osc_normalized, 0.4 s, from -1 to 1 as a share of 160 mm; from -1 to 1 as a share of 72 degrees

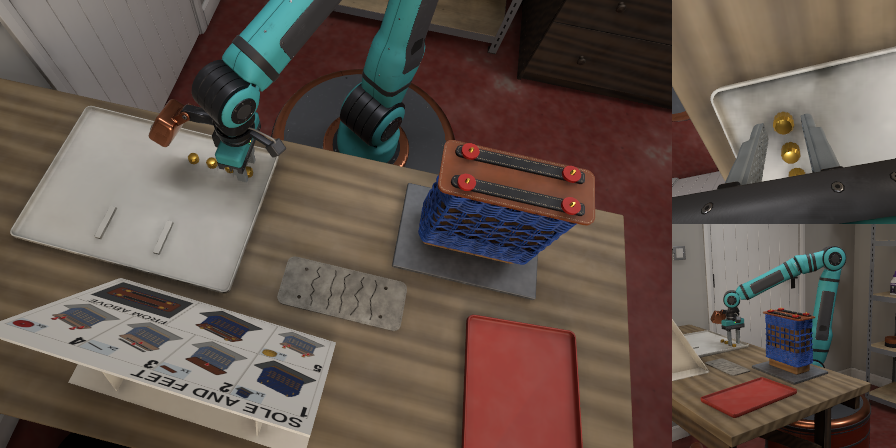R 357 -273 30, 0 0 -100, 98 -18 0, 36. Base. Camera 823 -96 826, -41 2 -91, -6 100 5

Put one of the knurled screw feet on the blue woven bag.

[-0.001, 0.000, -0.027, 0.000, 0.000, 0.000, 0.35, 0.000, 0.000, 0.000]
